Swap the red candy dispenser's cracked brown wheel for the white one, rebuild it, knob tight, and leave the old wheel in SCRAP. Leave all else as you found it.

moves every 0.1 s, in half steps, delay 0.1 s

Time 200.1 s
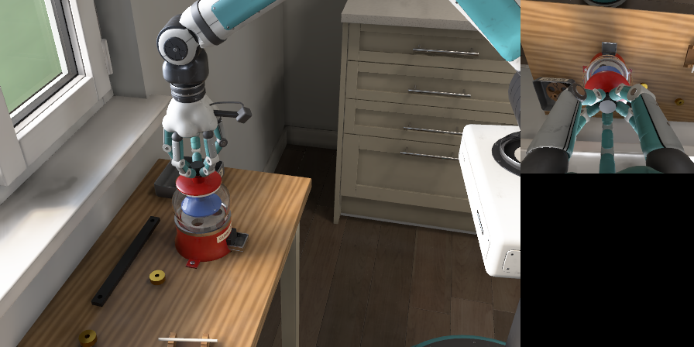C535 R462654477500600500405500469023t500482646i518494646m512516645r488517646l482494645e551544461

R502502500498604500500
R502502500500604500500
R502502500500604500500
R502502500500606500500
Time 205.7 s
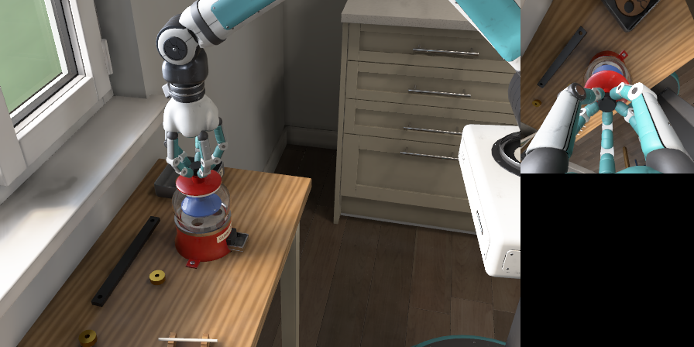C535 R461654477500600500589500453024t500480646i519493645m512516645r489517646l481494645e551544461

R502496502500602500500t500513493i484506491m490487491r510485490l516505491
R502496502500604500500t500516491i480507488m488483488r512481487l520506488
R502496502500604500500t500518490i478508486m486481486r513479485l522507486
R502496500500604500500
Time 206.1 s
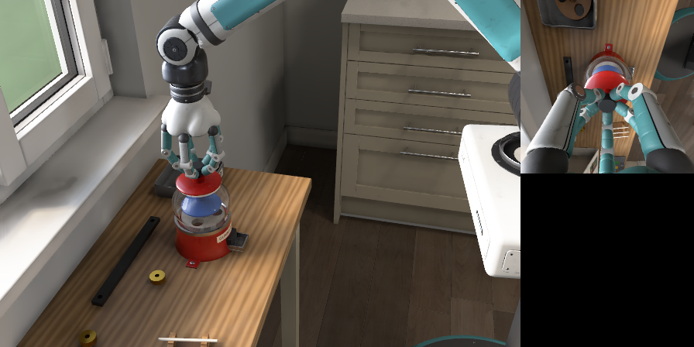C535 R461654477500600500540500408023t500480646i519494645m512516645r489517646l481494645e551544461

R502494500500604500500
R502494502500604500500m487482486
R502494502500604500500
R502494502500602500500
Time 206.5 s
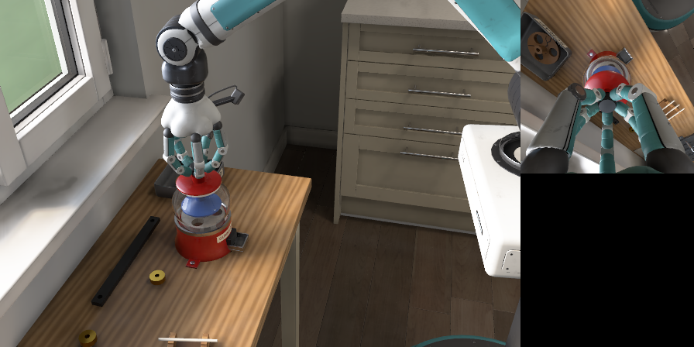C535 R461654477500600500453500412023t500481646i519494645m511516645r489516645l481494645e551544461

R502494502500602500500
R502494502500604500500
R502494502500604502500
R502494502500604502500
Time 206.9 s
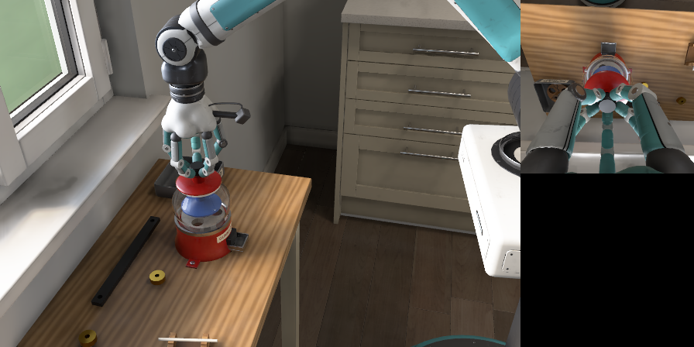C535 R461654477500600500404500471023t500481646i519494645m511516645r489516645l481494645e551544461

R502494502498604500500
R502494502498604500500
R502494502500604500500
R502494502500604500500
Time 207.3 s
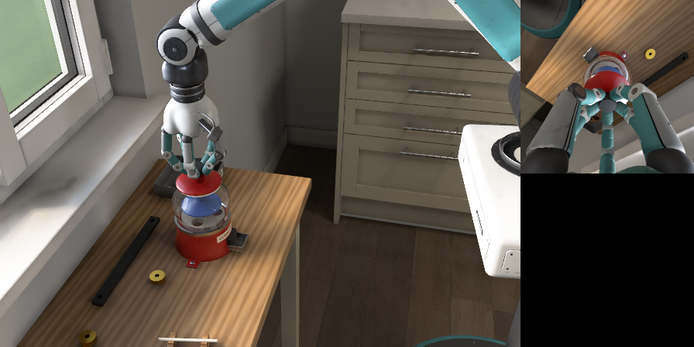C535 R461654477500600500408500540023t500481646i519494645m511516645r489516645l481494645e551544461

R502494502500602500500
R502494502500602500500
R502494502500604500500
R502494502500604500500i479506487r513478485
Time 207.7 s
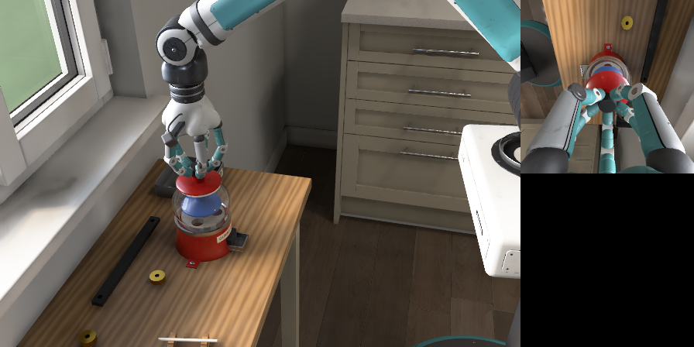C535 R461654477500600500473500596023t500481646i519494645m511516645r489516645l481494645e551544461

R502496502500604500500
R504496501500604500500
R504494501500604500500t500514493i484505491m490486491r510483489l517506491
R502494502500604500500t500505498i494502497m496495497r503494497l506502497
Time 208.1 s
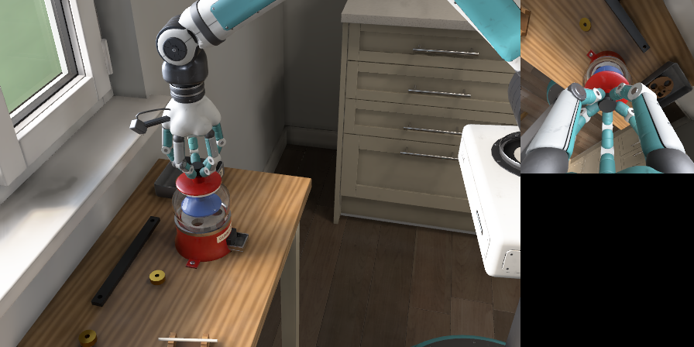C535 R461654477500600499551500586023t500481646i519493645m512516645r489516645l481494645e551544461

R502496500502604500500t500500499i500501500m500501500r500501500l499500500
R502496500502602500500t500500499i501500500
R502496502500600500500t500499499m500501499r500500499
R504496501500568500500i500500499m500500499r499500499l500500499
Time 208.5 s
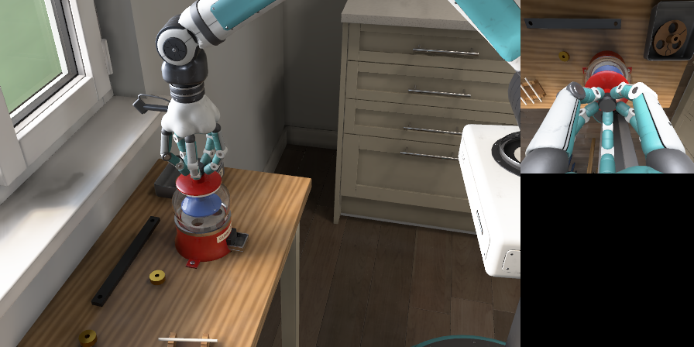C535 R461654477500600500597500524027t500479646i521493646m513518646r488518646l479494646e551544461

R504498501500526500500t500497499i502500499m501502499r498501499l498499499
R502498500t500492500i508498500m504506500r495505500l493497500
Rt500490500i511497501m505508501r495506501l491496501
Rt500493501i508498501m504506501l493497501
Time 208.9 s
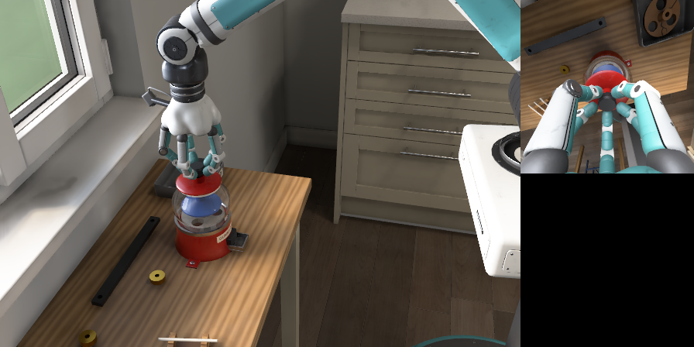C535 R462654477500600500600500503032t500475646i523492645m514519645r486519645l477493645e551544461

R502498502500468500500t500498501i503499501m502503502l497499501
R502498502500424500500m501501501
R502498502500402500500r499501500
R502498502500398500500
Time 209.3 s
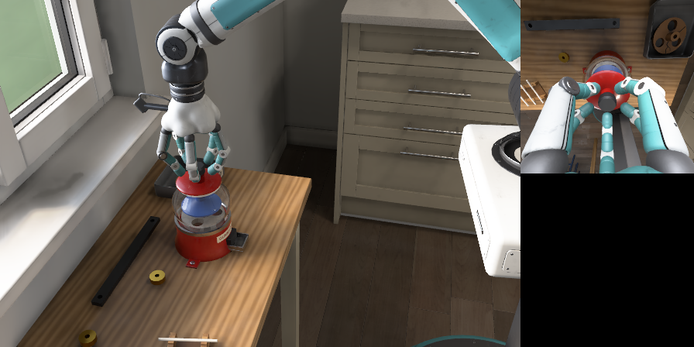C535 R461654477500600500592500540045t500469647i530490646m518525647r483524646l471490646e551544461

R502498502498398500500
R502498502498396500500
R502498502500396502500
R502498502500396502500
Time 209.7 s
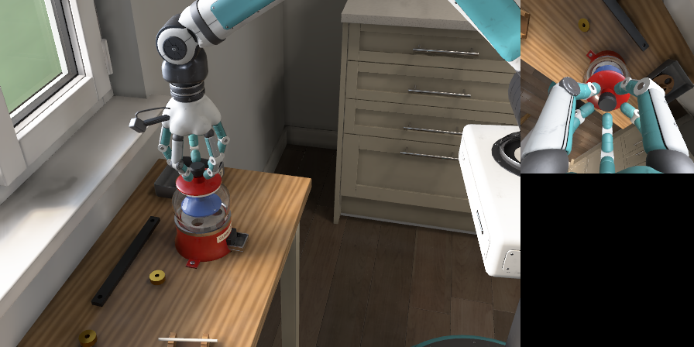C535 R461654477500600500535500594045t500469647i530490646m518525647r482525646l471490646e551544461

R502498500500398500500t500503500i498501500m499498500r501498500l502501500
R502498502500398500500t500502500i499500500r501499500l501501500
R502498502500396500500t500501500i501500500m500499500r500501500l500501500
R502498502500396500500t500502500i498501500m498498500r501498500l502501500
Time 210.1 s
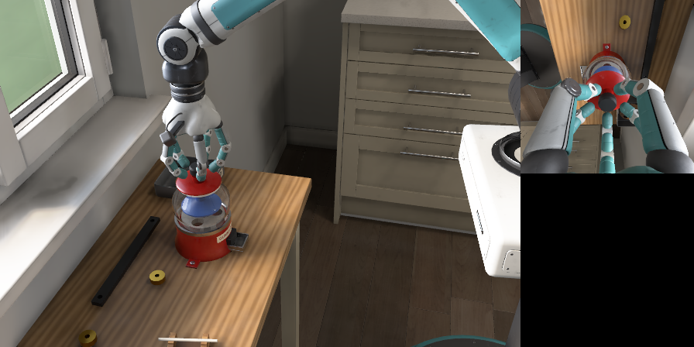C535 R462654477500600500458500591042t500471647i529491646m517524647r483524646l472491646e551544461

R502498500500396500500t500506498i493502498m496494498r504494498l507502498
R502498500500396500500t500502500i499500500m499499500r500499500l501500500
R502498502500398500500t500501500i499500500m499499500r501499500l501500500
R502498502500398500500t500498501i501500501m501501501r499501501
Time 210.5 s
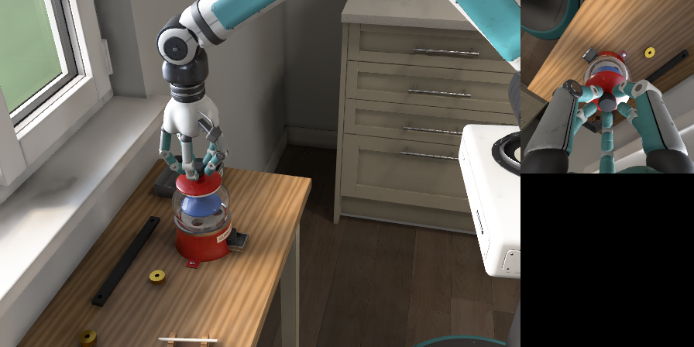C535 R461654477500600500406500533035t500475646i526492646m515521646r484521646l475492646e551544461

R502498502500396500500
R502498502500396500500
R502498502500396500500i499500500
R502498502500396500500
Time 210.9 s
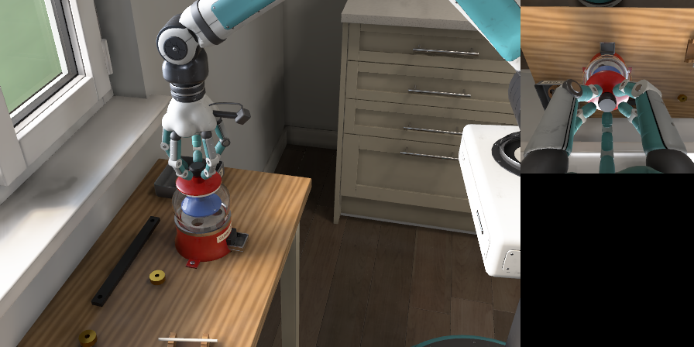C535 R462654477500600500410500456038t500473647i526492646m516522647r484522646l474492646e551544461

R502498500500398500500
R502498500500398500500
R502498502500396500500
R502498502500396500500
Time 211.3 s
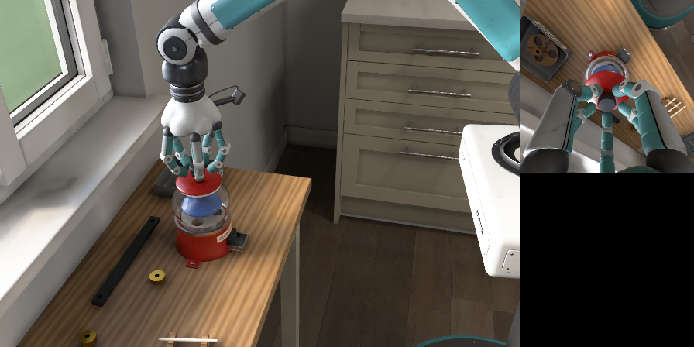C535 R461654477500600500469500405038t500473647i526492646m516522647r484522646l474492646e551544461

R502498502500398500500
R502498502500396500500
R502498502500396502500
R502498500498398502500t500503500i498501500m498497500r502498500l502500500
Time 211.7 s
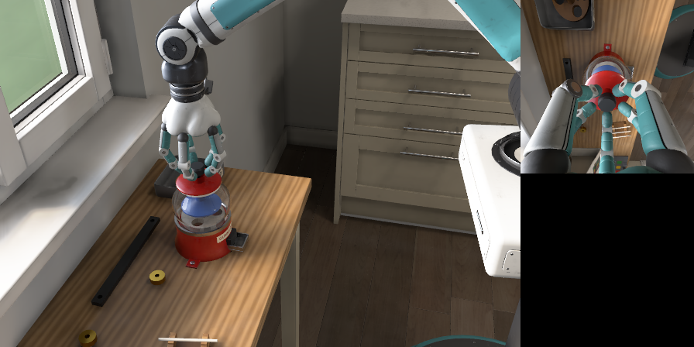C535 R461654477500600500547500412038t500473647i526492646m516522647r484522646l474492646e551544461

R502498500500398500500t500505500i496501500m497496500r503496500l504501500
R502498502500412500500t500505500m497496500
R502498502500452500500t500505500i496501500m497496500r503496500l504501500
Ri496502500r503497500l504501500
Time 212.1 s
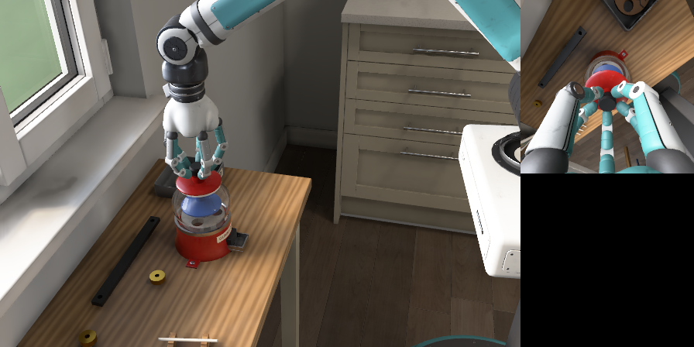C535 R461654477500600500592500461029t500478647i522493646m513518647r486519647l478493646e551544461

Rt500504498i496502498m497496497r503496498l504501498
R502500502500518500500t500511494i487504493m491488492r508489492l513504493
R502500502500558500500t500517490i479507487m486481486r513482486l520507487
R502498502500590500500
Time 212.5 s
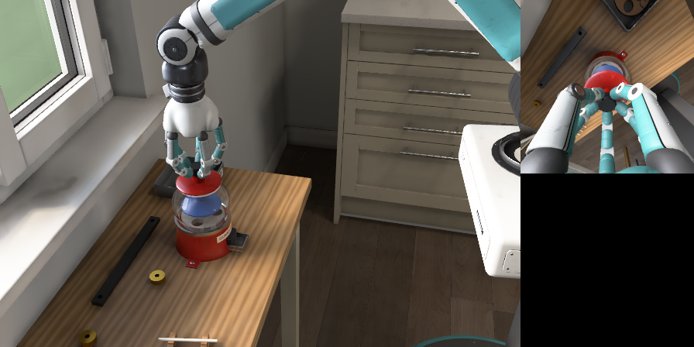C535 R461654477500600500588500452024t500480646i519494645m512516646r488517646l480493645e551544461

R502496502500602500500t500517490i479507487m486480485r513481486l521507487
R502496500500604500500t500517490r513480486l521507487
R502496500500604500500m486480485
R502496502500604500500i479506486
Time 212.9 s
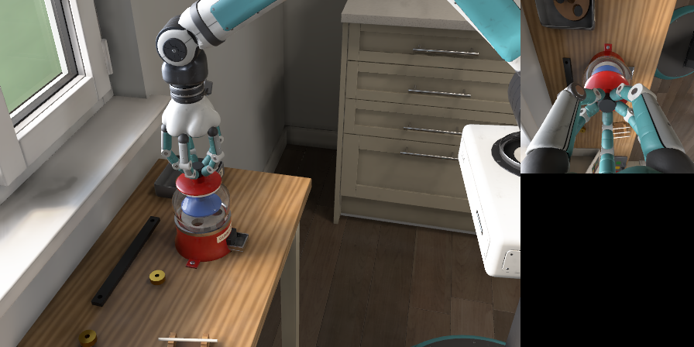C535 R461654477500600500529500404023t500480646i519494645m512515646r489516645l481494645e551544461

R502496502500604500500
R502496502500604502500
R502496502500604502500
R502496502500604500500
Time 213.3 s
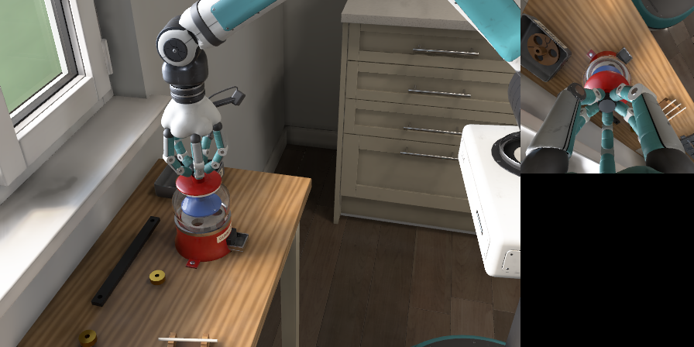C535 R461654477500600500452500413023t500480646i519494645m512515646r489516645l481494645e551544461

R502496502498602500500
R502496502498602500500
R502496502500604500500
R502496502500604500500
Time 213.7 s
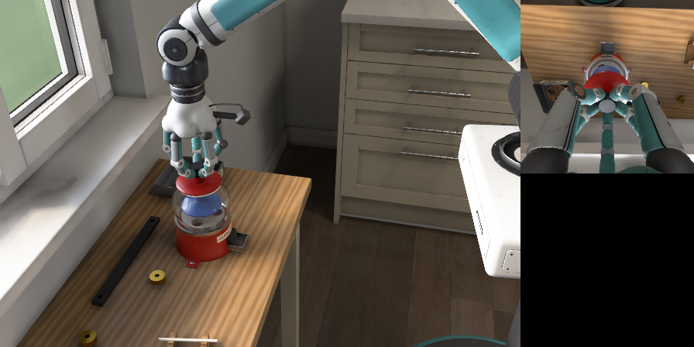C535 R461654477500600500404500473023t500480646i519494645m512515646r489516645l481494645e551544461

R502496502500604500500
R502496502500604500500i479505487r512480486
R504496501500604500500
R504496501500604500500
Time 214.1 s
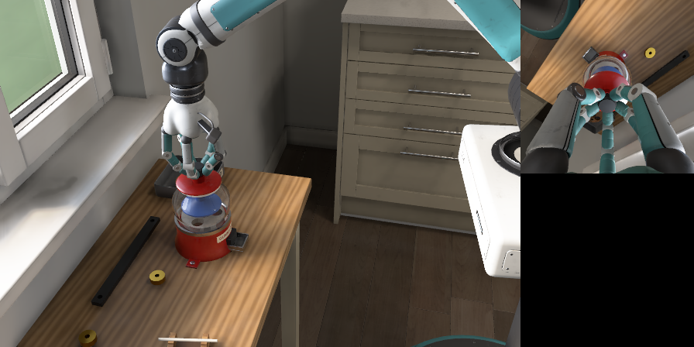C535 R461654477500600500414500550023t500480646i519494645m512515646r489516645l481494645e551544461

R502496502500602500500
R504496501500602500500
R504494501500604500500
R504496501500604500500
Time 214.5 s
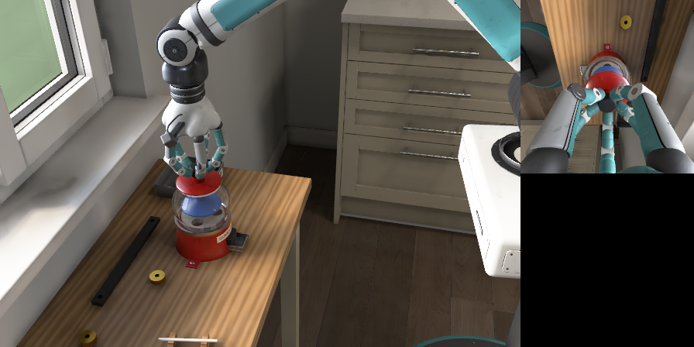C535 R461654477500600500466500594023t500480646i519494645m512515646r489516645l481494645e551544461

R504496501500604500500m485481485r511479486
R504496499500604500500
R502496500500604500500t500513493i484504491m489486490r508485491l515505491
R502496500500604500500t500504498i495501498m497495498r503496498l505502498
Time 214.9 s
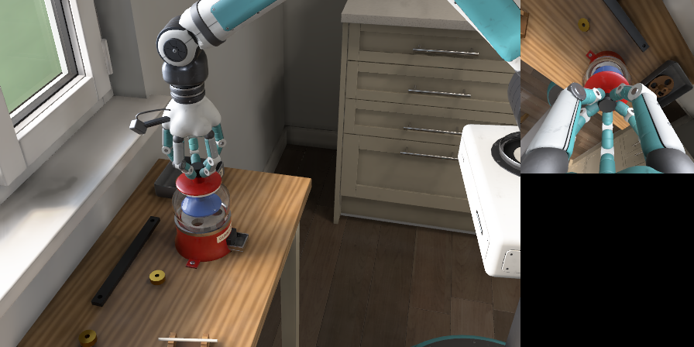C535 R461655477500600500553500585023t500480646i519494645m511516646r489516645l481494645e551544461

R504496499500604500500t500499500i501500500m501500500r500501500l499500500
R502496500500602500500m501500500
R502496502500598500500t500500499i500500499m500501499
R502498502500564500500t500500499i500500499r499500499l500500499
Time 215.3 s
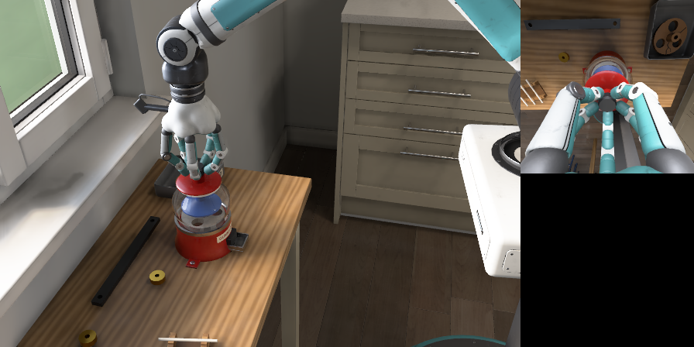C535 R461654477500600500597500523027t500478646i521493646m513517646r488518646l479493645e551544461

R502498502500524500500t500497499i502499499m501503499r498502499l497499499
Rt500492500i508498500m504507500r494506500l492497500
Rt500490501i509497501m505509501r494507501l490497501
R502498502500496500500t500494501i507498502m504506501r495505502l493498502
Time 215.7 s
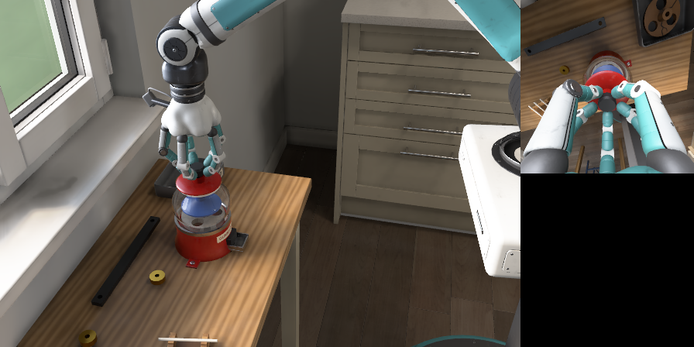C535 R461654477500600500600500503036t500473646i525492645m515521646r485521645l475492645e551544461

R502498500500464500500i503499501r498502501l497499501
R502498500500422500500l500500501
R502498502500400500500
R502498502498396500500
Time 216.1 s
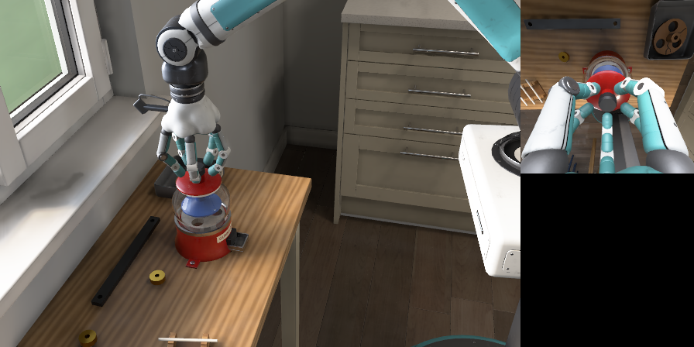C535 R461654477500600500591500542045t500469647i529491646m518525646r482525647l470490646e551544461

R502498502498396500500
R502498502500398502500
R502498502500398502500
R502498502500396500500
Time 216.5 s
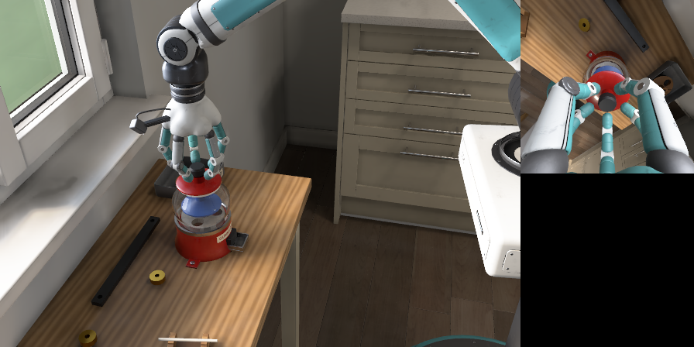C535 R461654477500600500534500594045t500469647i529491646m518525646r482525647l471491647e551544461

R502498502500396500500t500503500i498501500m499498500r502498500l503501500
R502498502500396500500t500503499i497501499m498497499r502497499l504501499
R502498500500398500500t500501500i500500501m500500501r500499500l501500500
R502498500500398500500t500502500i498500500m498498500r501498500l502500500
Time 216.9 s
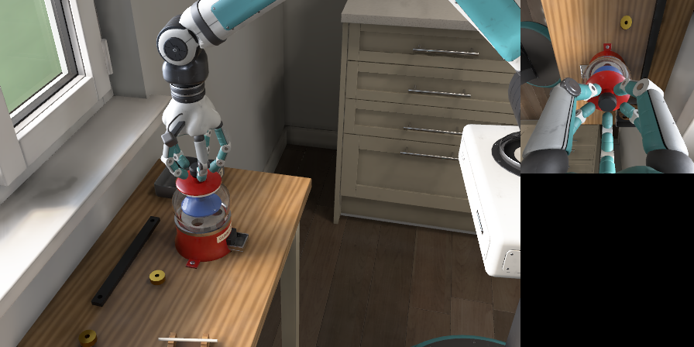C535 R461654477500600500456500590041t500471646i528491646m517523646r483523646l473491646e551544461

R502498502500396500500t500507497i491503496m494492496r506491496l510503496
R502498502500396500500t500501500i498500500m499498500r501499500l501500500
R502498502500396500500t500504499i494502498m496494498r504495498l506502498
R502498502500396500500t500497502i503499502m502503502r498504502l496499502
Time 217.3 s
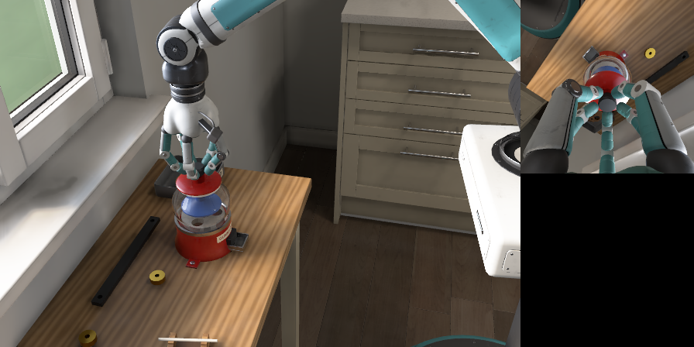C535 R461654477500600500405500531032t500475645i523492645m514519645r486519645l478493645e551544461

R502498502500398500500
R502498502500398500500
R502498500500396500500
R502498500500396500500
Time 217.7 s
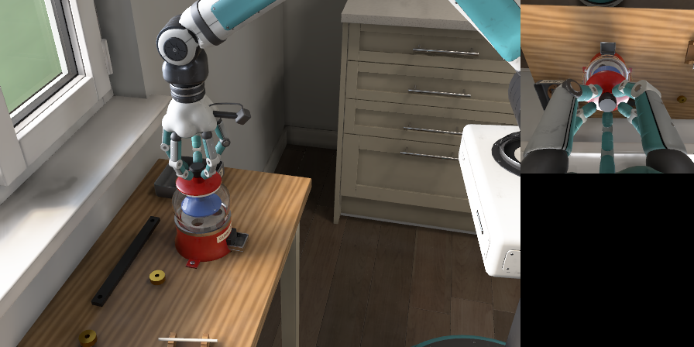C535 R462654477500600500411500454037t500473647i525492646m515521646r485522646l475492646e551544461

R502498502500396500500
R502498502500396500500
R502498502500398500500
R502498500500398500500
